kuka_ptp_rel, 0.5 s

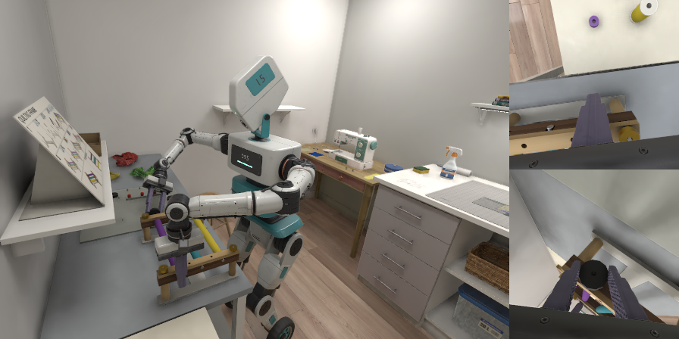R joints 83 81 -103 116 -58 23 93, 482 -215 99, 48 68 -55, -84 18 -51, 46. L joints 96 31 -99 67 -83 86 -67, 581 226 96, 0 1 -100, 98 -21 0, 0. Torso joints 322. Base. Camera 865 800 709, -65 -67 -35, -73 68 7

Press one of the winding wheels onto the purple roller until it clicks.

R: PTP_REL {A1 1.66, A2 -2.05, A3 -1.65, A4 1.20, A5 -7.67, A6 -1.91, A7 8.94}
R: GRIP(36.7)
L: PTP_REL {A1 0.06, A2 -1.01, A3 0.19, A4 0.96, A5 0.00, A6 0.04, A7 1.97}
L: GRIP(0.5)
